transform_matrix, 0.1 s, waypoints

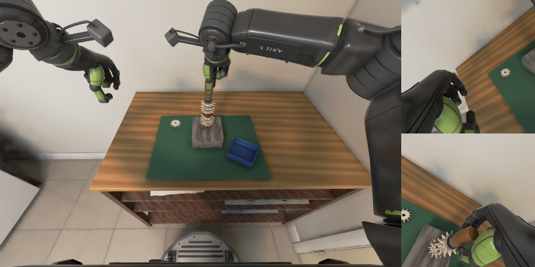R 553 -33 1072, 0 0 -100, 99 -13 0, 32, tips 16 24 124, 24 71 125, 6 70 125, -9 40 60, -21 39 55. L 451 239 1110, 0 1 -100, -100 0 0, 18, tips 17 -24 106, 17 -70 107, 6 -44 74, -10 -40 66, -22 -40 59. Base. Head 0 49. Camera 101 1 1349, 66 0 -75, 0 -100 0
right matrix: 0.135 0.991 -0.003 0.553 0.991 -0.135 0.002 -0.033 0.002 -0.003 -1.000 1.072; gripper: 0.032; thumb: 0.016 0.024 0.124; index: 0.024 0.071 0.125; middle: 0.006 0.070 0.125; ring: -0.009 0.040 0.060; little: -0.021 0.039 0.055
left matrix: 0.001 -1.000 -0.003 0.451 -1.000 -0.001 0.007 0.239 -0.007 0.003 -1.000 1.110; gripper: 0.018; thumb: 0.017 -0.024 0.106; index: 0.017 -0.070 0.107; middle: 0.006 -0.044 0.074; ring: -0.010 -0.040 0.066; little: -0.022 -0.040 0.059
base: 0.000 0.000 0.000
head: -0.002 0.849

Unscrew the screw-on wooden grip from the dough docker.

right matrix: 0.737 0.676 -0.001 0.554 0.676 -0.737 0.003 -0.031 0.001 -0.003 -1.000 1.072; gripper: 0.028; thumb: 0.015 0.027 0.124; index: 0.023 0.067 0.125; middle: 0.006 0.067 0.125; ring: -0.010 0.040 0.066; little: -0.021 0.039 0.060
left matrix: -0.001 -1.000 -0.002 0.452 -1.000 0.001 -0.001 0.240 0.001 0.002 -1.000 1.110; gripper: 0.019; thumb: 0.016 -0.023 0.107; little: -0.021 -0.040 0.059
head: 0.016 0.834
